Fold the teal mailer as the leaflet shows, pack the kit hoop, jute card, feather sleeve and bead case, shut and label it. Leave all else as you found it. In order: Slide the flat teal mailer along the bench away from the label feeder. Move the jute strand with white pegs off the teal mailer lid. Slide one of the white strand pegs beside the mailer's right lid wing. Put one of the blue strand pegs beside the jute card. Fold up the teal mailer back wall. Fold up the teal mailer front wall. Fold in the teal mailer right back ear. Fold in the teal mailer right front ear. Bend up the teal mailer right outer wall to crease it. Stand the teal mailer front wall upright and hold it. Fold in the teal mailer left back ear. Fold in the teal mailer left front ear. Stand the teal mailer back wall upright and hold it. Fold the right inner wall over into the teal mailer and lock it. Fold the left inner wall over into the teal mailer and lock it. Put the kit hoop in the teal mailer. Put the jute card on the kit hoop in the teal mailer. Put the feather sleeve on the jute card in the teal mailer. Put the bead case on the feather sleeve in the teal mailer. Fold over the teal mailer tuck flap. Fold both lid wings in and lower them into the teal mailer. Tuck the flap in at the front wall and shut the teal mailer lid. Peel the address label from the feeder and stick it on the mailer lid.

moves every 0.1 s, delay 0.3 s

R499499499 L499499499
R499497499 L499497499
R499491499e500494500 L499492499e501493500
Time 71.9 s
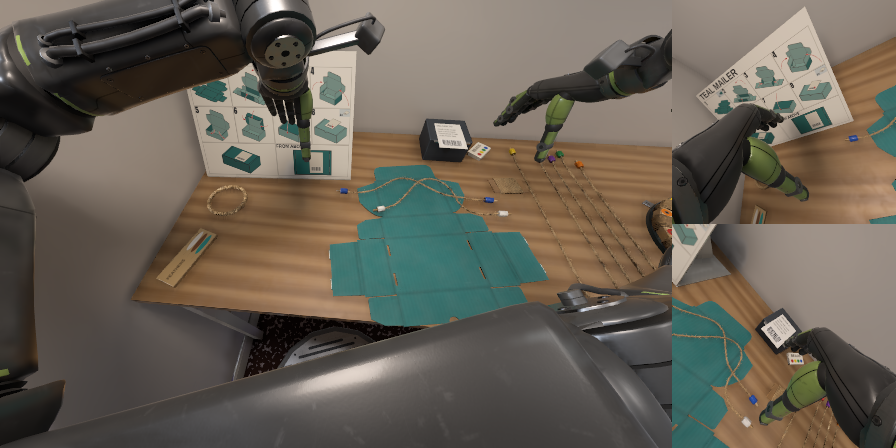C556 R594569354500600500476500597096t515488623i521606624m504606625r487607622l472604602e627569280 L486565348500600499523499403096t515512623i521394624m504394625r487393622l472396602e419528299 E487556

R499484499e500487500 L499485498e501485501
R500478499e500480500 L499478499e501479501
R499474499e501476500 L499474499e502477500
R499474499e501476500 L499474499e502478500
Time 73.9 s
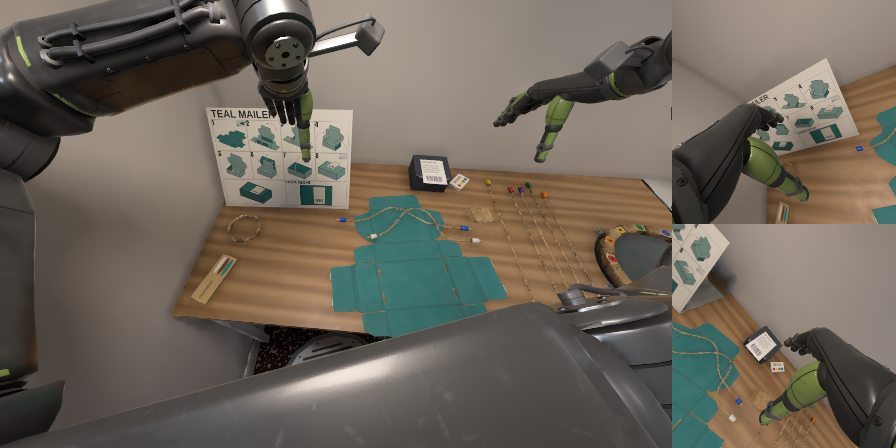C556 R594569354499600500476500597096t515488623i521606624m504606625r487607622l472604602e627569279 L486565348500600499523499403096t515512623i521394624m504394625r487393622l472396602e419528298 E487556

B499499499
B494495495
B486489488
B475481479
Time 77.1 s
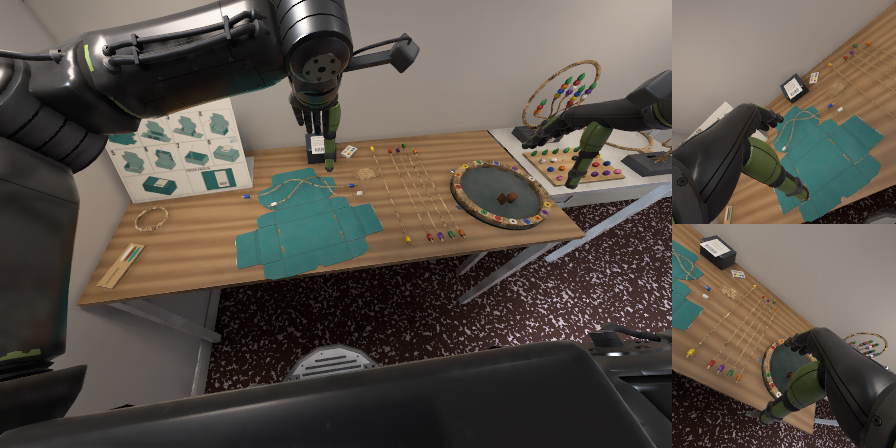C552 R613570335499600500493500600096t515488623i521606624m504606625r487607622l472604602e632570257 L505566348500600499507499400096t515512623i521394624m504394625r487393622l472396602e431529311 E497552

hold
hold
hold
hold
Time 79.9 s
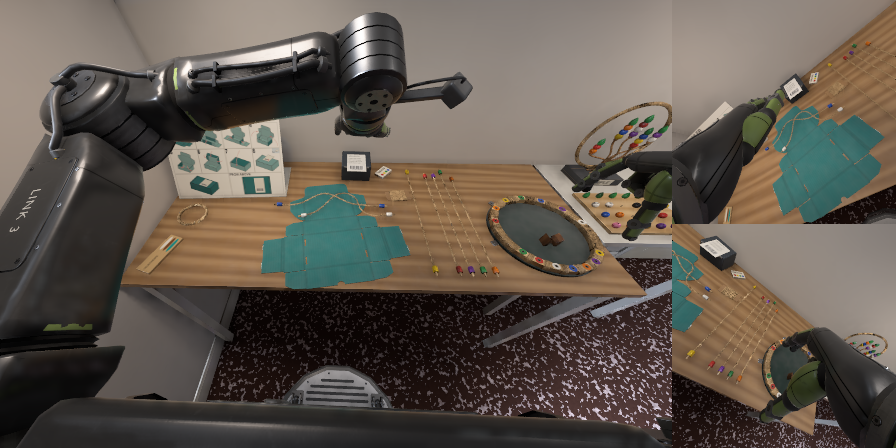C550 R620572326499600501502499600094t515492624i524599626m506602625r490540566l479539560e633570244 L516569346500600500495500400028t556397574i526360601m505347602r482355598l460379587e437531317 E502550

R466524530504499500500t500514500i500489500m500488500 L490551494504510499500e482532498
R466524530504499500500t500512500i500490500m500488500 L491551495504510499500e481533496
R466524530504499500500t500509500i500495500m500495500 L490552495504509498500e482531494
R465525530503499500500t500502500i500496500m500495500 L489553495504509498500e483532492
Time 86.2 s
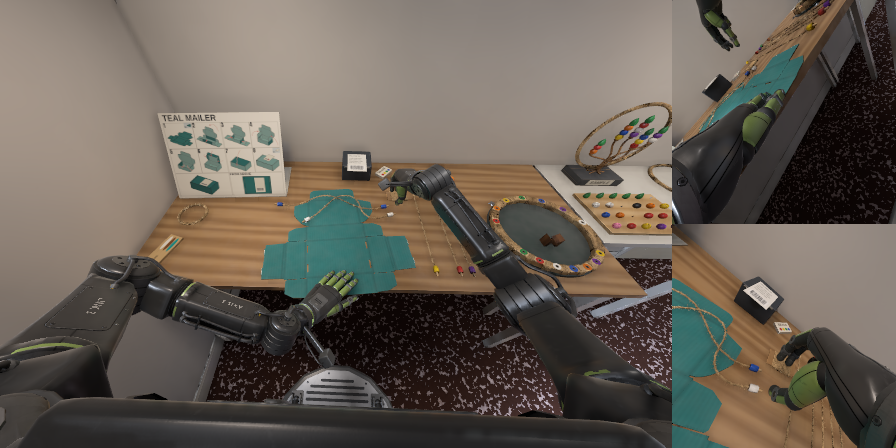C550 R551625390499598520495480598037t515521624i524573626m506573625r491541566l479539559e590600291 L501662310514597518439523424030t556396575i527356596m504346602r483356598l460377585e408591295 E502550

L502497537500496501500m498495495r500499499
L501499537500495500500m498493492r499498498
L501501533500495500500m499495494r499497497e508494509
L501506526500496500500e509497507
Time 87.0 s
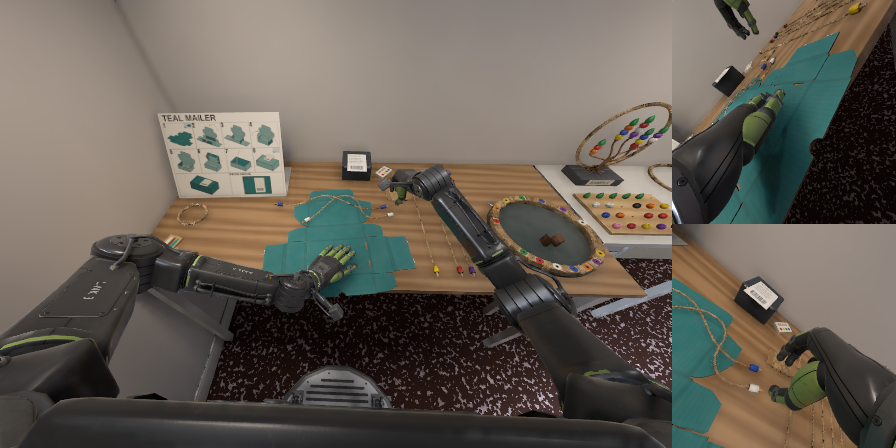C550 R551625390499598520495480598037t515521624i524573626m506573625r491541566l479539559e590600291 L501659331511598517447521418030t556396575i527356597m505347602r482355597l460377585e412585302 E502550

L499502495m499501502r500499499
L499501491499501500500r500501501
L499501485499502500500i500501502m500503504
L498501481499502501500m501504505r500501501
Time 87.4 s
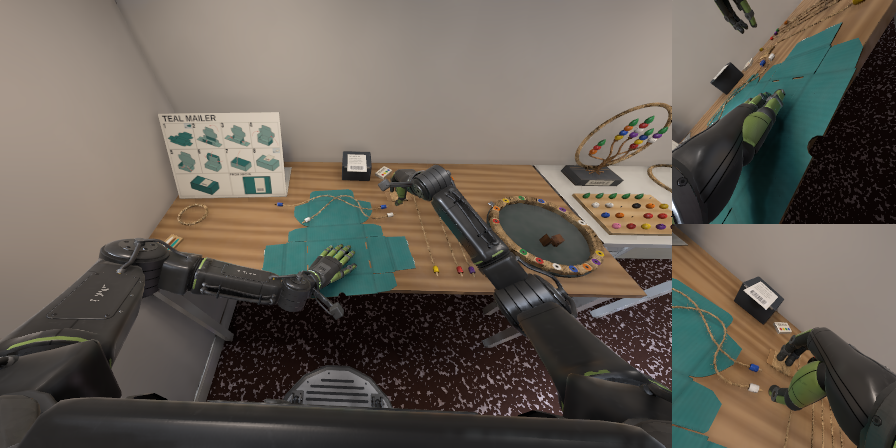C550 R551625390499598520495479598037t515521624i524573626m506573625r491541566l479539559e590600291 L501663333512598518448522418031t556396575i527356596m505344599r482354596l460377585e413588301 E502550

L498501479499502501500i500502502m501505506r501501502
L499501479499503501500i500501501
L499502478499503501500i500501501e498501498
L498502479499503501500i500502502m501505506r500501501e498500499
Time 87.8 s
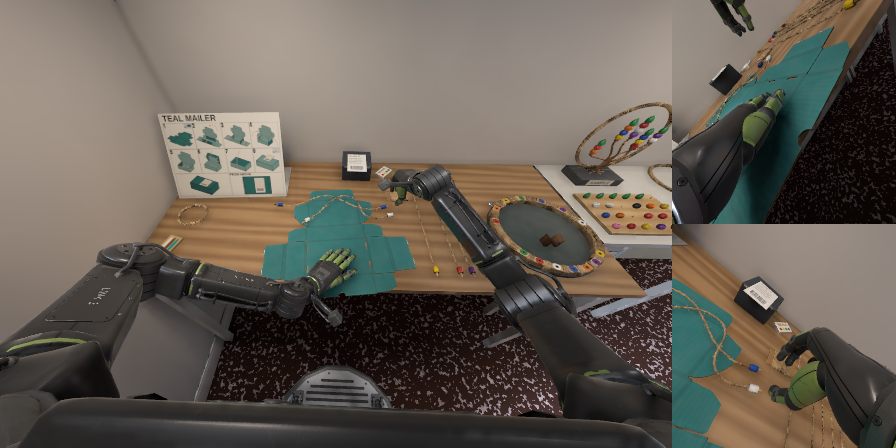C550 R551625390499598520495479598037t515521624i524573626m506573625r491541566l479539559e590600291 L501663327512598518446522419032t556396575i527355596m503344599r482354596l460377585e411589299 E502550

R500499499 L498502479498503501500i500502502
L498502478498503501500m502506507r500501501
L499502477498503501500i500502502r500500499
L499502478498503501500r500501500
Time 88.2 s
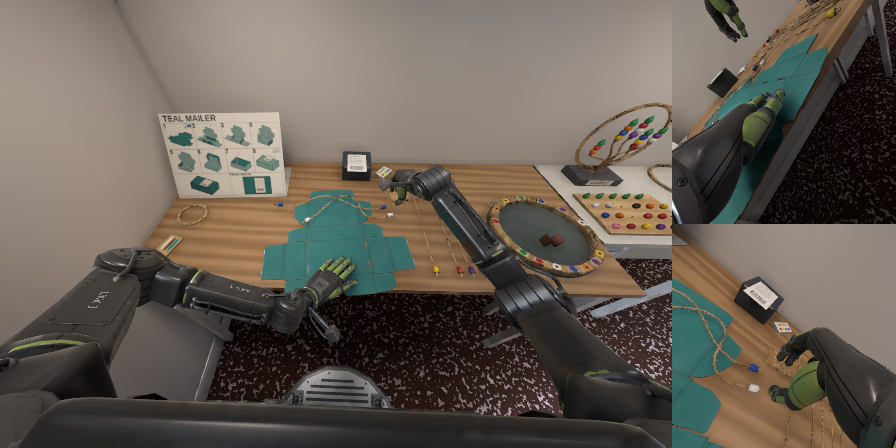C550 R551625390499598520495480598037t515521624i524573626m506573625r491541566l479539559e590600291 L501663320513597518443522421031t556396575i527356596m503345600r482354597l460377585e410590298 E502550

L499502482499503501500m503506507r500501501
L498503486
Lm503506507
L499502495
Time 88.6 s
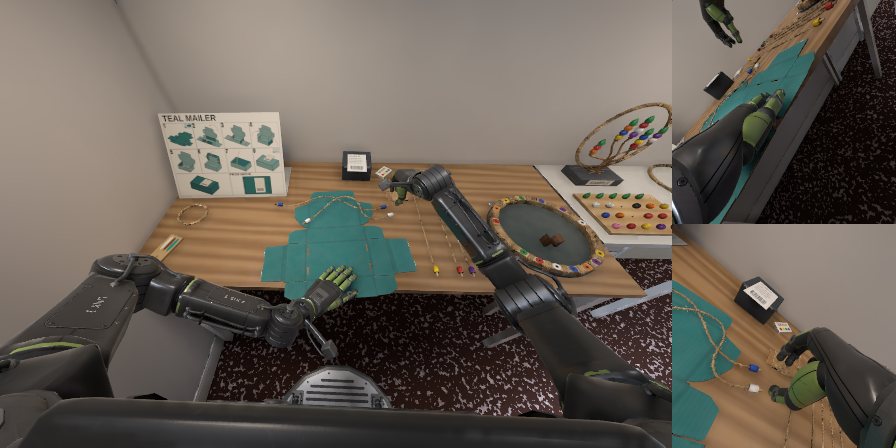C550 R551625390499598520495479598037t515521624i524573626m506573625r491541566l479539559e590600291 L501663312514597518440522423031t556396575i526357597m503345600r482355596l460377585e408592295 E502550

Li501501502
hold
hold
L499491500i501500500e501490508
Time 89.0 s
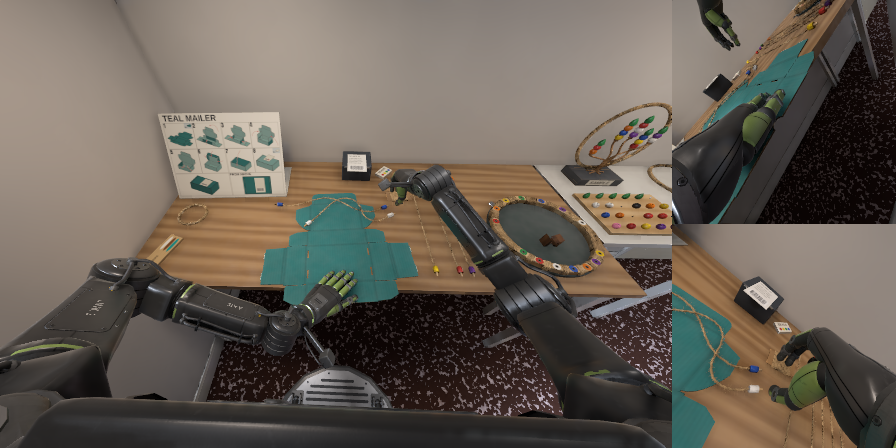C550 R551625390499598520495480598037t515521624i524573626m506573625r491541566l479539559e590600291 L501663310514597518440523424031t556396575i526357597m504345600r482355597l460377585e408593294 E502550

L500481506498500501500i500501501
L501483521498497501500i500500499m501506505
L502492533499495501500m499498498
L503500536500495500500m498496495e509492511
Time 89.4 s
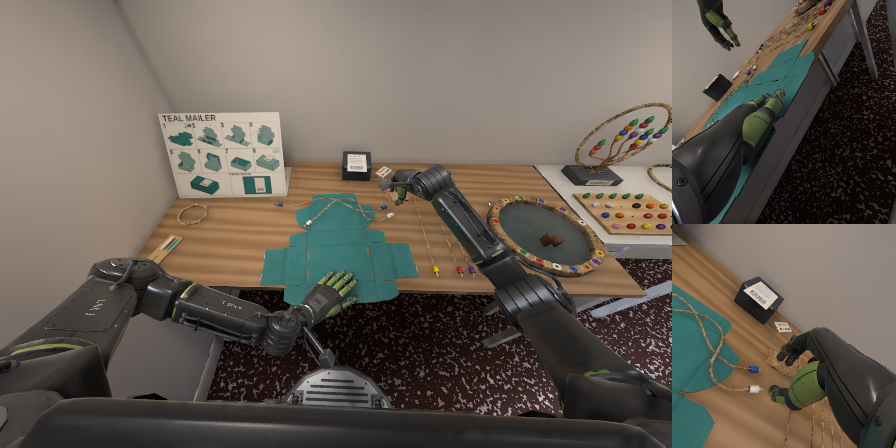C550 R551625390499598520495480598037t515521624i524573626m506573625r491541566l479539559e590600291 L501661310514597517440522423029t556396575i527357598m506349605r482355597l460377585e408590296 E502550

L503505531500496500500m498495495
L501511519
L500515506
L500511499
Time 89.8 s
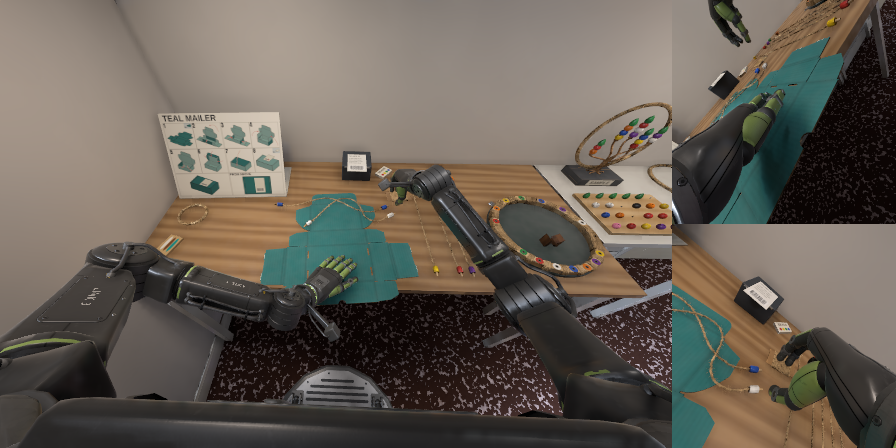C550 R551625390499598520495480598037t515521624i524573626m506573625r491541566l479539559e590600291 L501659324512598517445521419029t556396575i527357597m505348604r482355597l460377585e411587300 E502550

L499504497i499500501m501500500
L499502495m501501501
L499501492
L499501486499502501500m501503503
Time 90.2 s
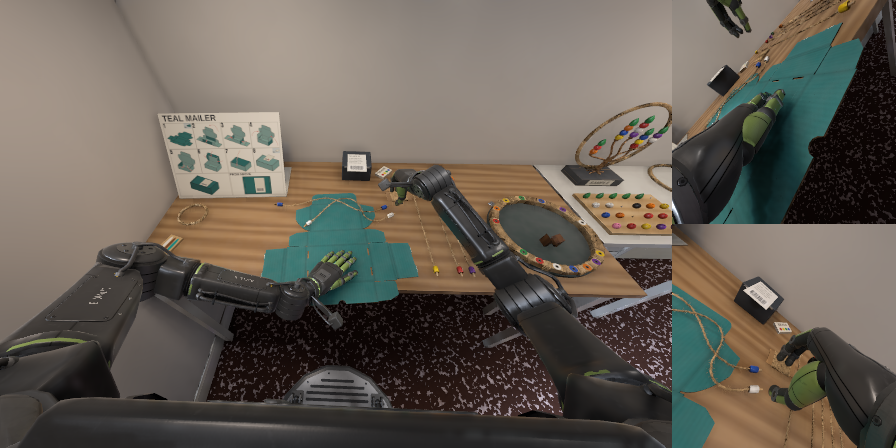C550 R551625390499598521495479598037t515521624i524573626m506573625r491541566l479539559e590600291 L502663327512598518445522419031t556396575i527356596m504344599r482355597l460377585e412589300 E502550

L498501482i500502502m501504504
L498501480499503500500i501502502m501505505r501502502e498501498
L498501480499503500500
L498502481499503501500i501501500r501502502
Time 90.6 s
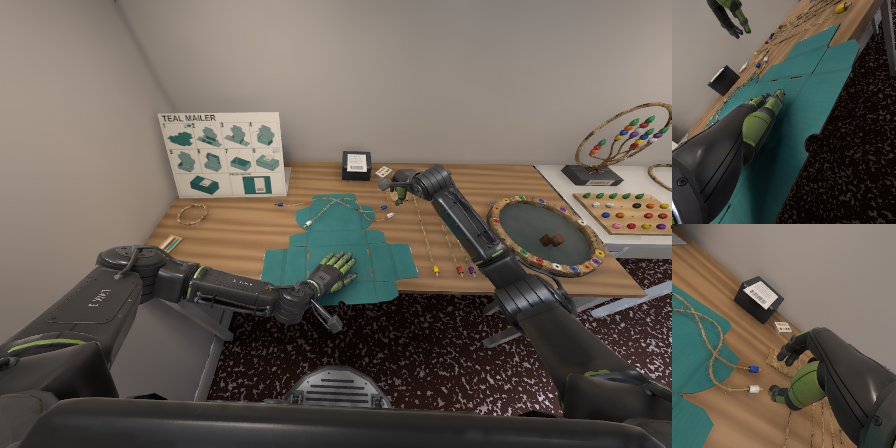C550 R551625390499598520495480598037t515521624i524573626m506573625r491541566l479539559e590600291 L502663324512598518444522420032t556396575i526355596m504344599r482354596l460377585e410590298 E502550

L498502480i501501501m501503504
L498502480499503501500
L499502480
L499502483498502501500m501504506r501502502
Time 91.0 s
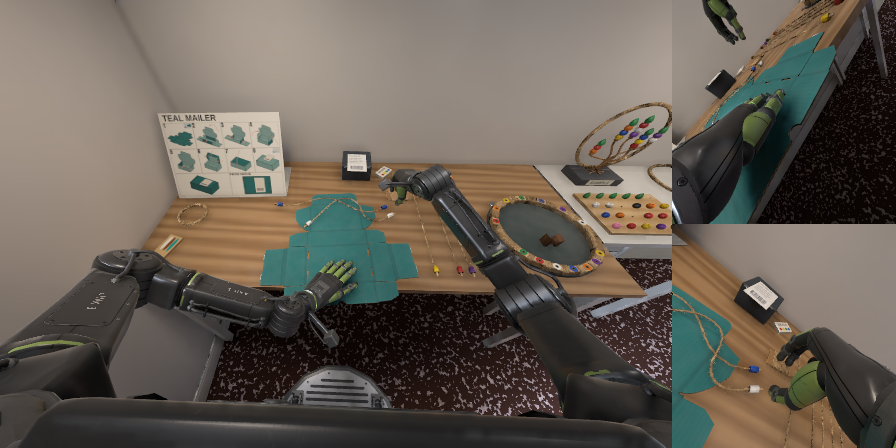C550 R551625390499598520495480598037t515521624i524573626m506573625r491541566l479539559e590600291 L501663317513597518442522422031t556396575i527356596m504345600r482355597l460377585e409591296 E502550

L499502487498502501500m501505506
L499502492m501506507r501502503
Lm501504505r500503504
Lm501505506r500502503
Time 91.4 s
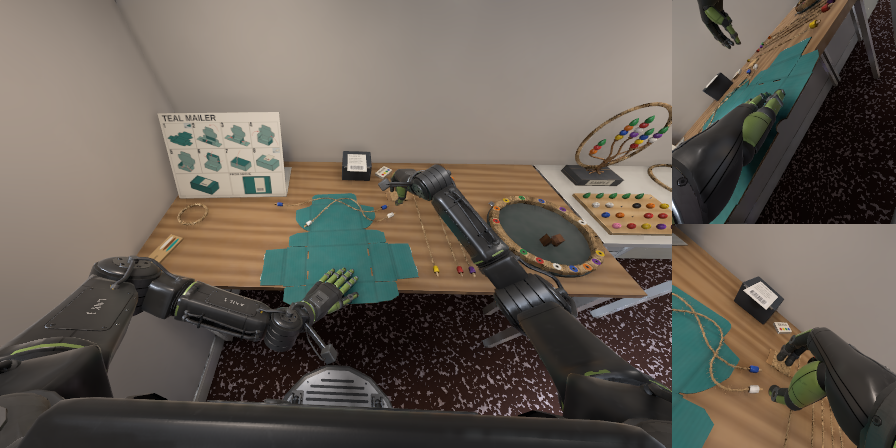C550 R551625390499598520495479598037t515521624i524573626m506573625r491541566l479539559e590600291 L501663311514598517440522423031t556396575i527356596m504344599r482355597l460377585e408593295 E502550

Li500502502m501507507
R500500496499500500500 L499499497e502495505
R502506481494497499500 L498486497m502507507r501501502e499488508
R505513465487494498500 L495472499498499502500e494481509
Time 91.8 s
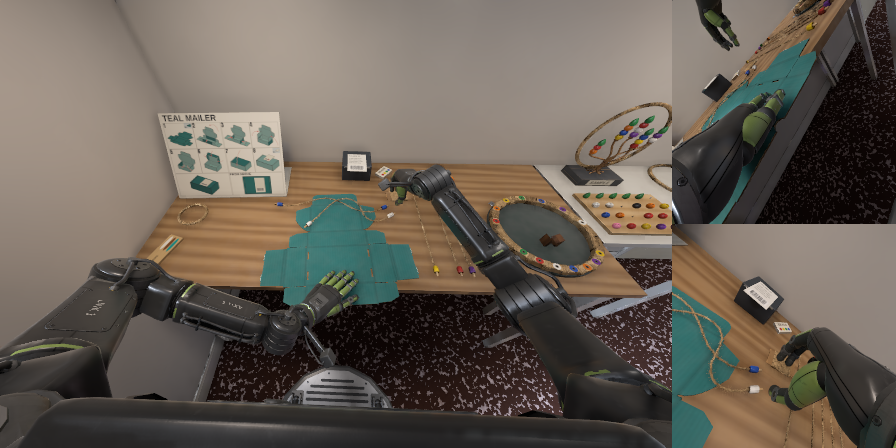C550 R551625390499598520495480598037t515521624i524573626m506573625r491541566l479539559e590600291 L501663310514597518440523424031t556396575i527357597m504345600r482355598l460377585e408593294 E502550

R507515457484493498500 L485466509496495502500i500499499m500501501r500499499e487474507
R506516456484493498500 L474468518494491502500m499496496r499498498e480468504
R506517456483493498500 L467473524493488503500r499498497
R505516459484494498500 L464476527492487503500m499497496
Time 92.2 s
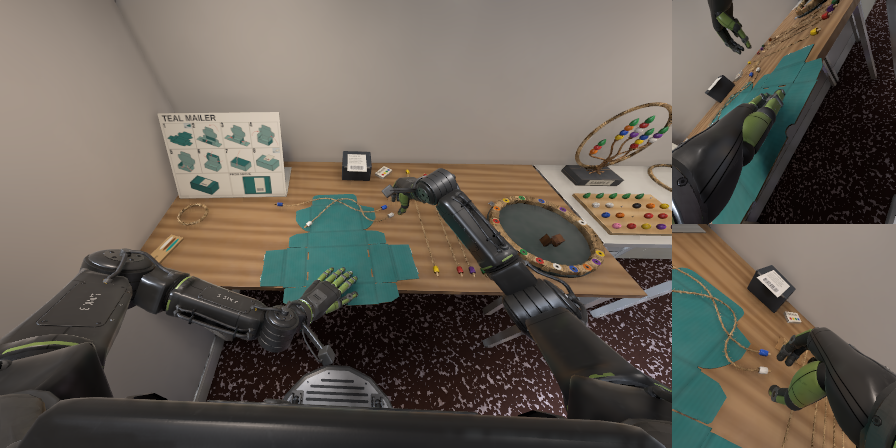C550 R553630377500600505488495599037t515521624i524573626m506573625r491541566l479539559e595600287 L498654311512598515442519421027t556396575i527358598m505351607r483356599l460377585e405586297 E502550

R503509475490496498500 L463477527492486503500r500498498
R501502490 L462477527492486503500m500499499r500498497
R500499498499500500500 L463478527492487503500e484468494
L463478528492487503500
